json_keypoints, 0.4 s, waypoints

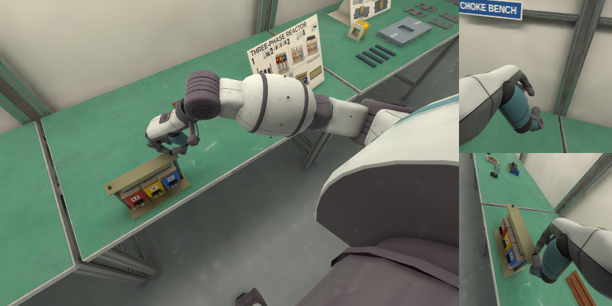R 538 -118 935, 0 0 -100, 72 70 0, 0, tips 24 44 135, 27 71 137, 9 56 86. L 758 480 1144, 52 -52 -67, -84 -43 -32, 18, tips 24 -31 134, 25 -86 135, 8 -54 93. Base. Camera 128 -41 1500, 45 -32 -83, -58 -82 0
{"right": {"points": [538.3, -117.4, 1055.5, 531.2, -124.6, 935.5, 545.6, -110.6, 935.5], "thumb": [24.1, 44.1, 135.1], "index": [27.4, 70.8, 136.9], "middle": [8.7, 55.5, 86.5]}, "left": {"points": [695.1, 542.9, 1225.1, 741.9, 471.9, 1138.3, 773.8, 488.5, 1150.3], "thumb": [24.0, -31.4, 133.6], "index": [25.3, -85.5, 134.7], "middle": [8.4, -54.0, 92.8]}, "base": [0.0, 0.0, 0.000]}

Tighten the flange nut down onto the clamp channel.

{"right": {"points": [537.6, -116.9, 1055.3, 529.2, -125.7, 935.3, 546.7, -108.7, 935.3], "thumb": [17.6, 41.4, 134.3], "index": [32.3, 74.4, 135.9], "middle": [8.7, 55.5, 86.6]}, "left": {"points": [695.2, 543.0, 1225.0, 741.6, 472.0, 1137.9, 774.0, 488.7, 1150.1], "thumb": [24.0, -30.7, 133.5], "index": [25.0, -85.6, 134.7], "middle": [8.4, -54.0, 92.9]}, "base": [0.1, -0.1, 0.000]}
